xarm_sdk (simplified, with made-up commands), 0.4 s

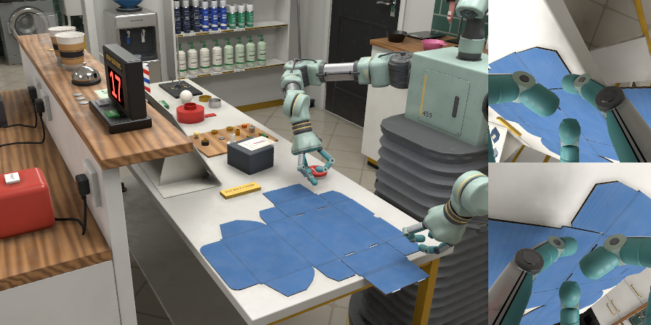R 412 -163 821, 1 50 -87, 0 87 50, 9, tips 0 0 146, 16 9 108, -16 10 108. L 378 246 815, -3 -50 -87, -1 87 -50, 9, tips 0 0 147, 17 -9 108, -17 -10 108. Base. Camera 1259 970 1531, -43 -80 -42, -88 47 0
right.set_servo_cartesian([411.9, -163.3, 820.8, 150.1, 0.5, -180.0])
right.set_gripper_position(55)
right.move_thumb(0.0, 0.0, 146.4)
right.move_index(16.1, 9.3, 108.5)
right.move_middle(-16.4, 9.7, 108.2)
left.set_servo_cartesian([377.5, 245.6, 815.5, -150.2, -1.7, 179.8])
left.set_gripper_position(56)
left.move_thumb(0.0, 0.0, 146.5)
left.move_index(16.5, -9.3, 108.4)
left.move_middle(-16.6, -9.5, 108.4)
base.move(0.0, 0.0, 0.0)

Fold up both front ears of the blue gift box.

right.set_servo_cartesian([375.3, -166.4, 816.4, 148.1, -0.2, -180.0])
right.set_gripper_position(58)
right.move_index(16.2, 9.5, 108.9)
right.move_middle(-16.5, 9.8, 108.1)
left.set_servo_cartesian([374.5, 246.1, 815.7, -148.3, 0.0, 179.9])
left.set_gripper_position(61)
left.move_thumb(0.0, 0.3, 146.7)
left.move_index(16.4, -9.6, 108.9)
left.move_middle(-16.4, -9.7, 108.3)
base.move(0.1, 0.1, 0.0)
